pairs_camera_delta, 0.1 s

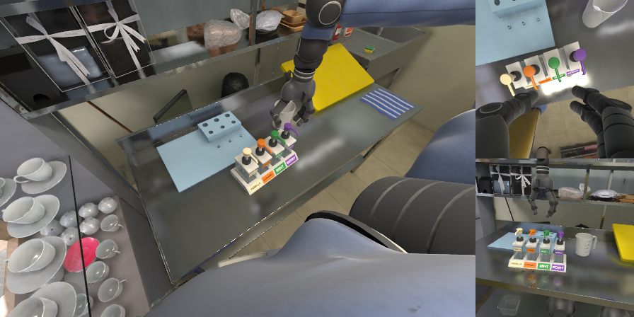R 193 -141 689, 0 58 81, 96 -23 17, 59, tips 0 -42 177, 15 40 178, -15 40 178. Head -24 53. Camera 806, 0 -59 -80

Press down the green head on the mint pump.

position x=+6 y=+8 z=-13 rotation rx=-0.4 ry=+0.2 rz=-0.1 grip=+1 thumb thumb_x=+0 thumb_y=+0 thumb_z=+0 index index_x=+0 index_y=+0 index_z=+0 middle middle_x=+0 middle_y=+0 middle_z=+0 | head pan=+0.0 tilt=-0.1
